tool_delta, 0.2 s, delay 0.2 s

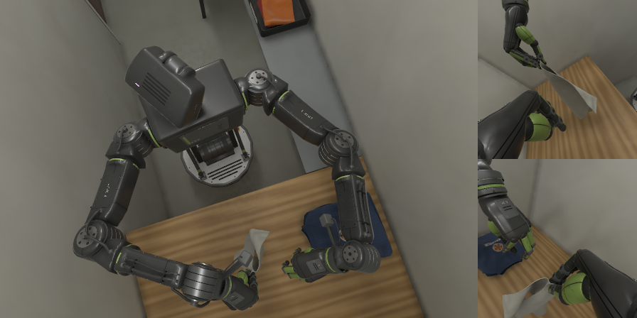R 33 743 -236, 20 97 14, 59 0 -81, 0, tips 16 38 125, 22 50 126, 7 46 124, -13 47 122, -28 49 109. L 183 799 -187, 1 100 0, 88 -1 48, 0, tips 11 -65 112, 20 -40 122, 4 -90 125, -12 -91 122, -27 -91 108. Base. Camera 1218, 0 99 13, 100 0 0

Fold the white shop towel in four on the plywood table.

R497503501500500500501t504537480i497478489m497492495r500500500l500500500 L497498502500500500500t509490494i499511494m500501500r500500500l500499500
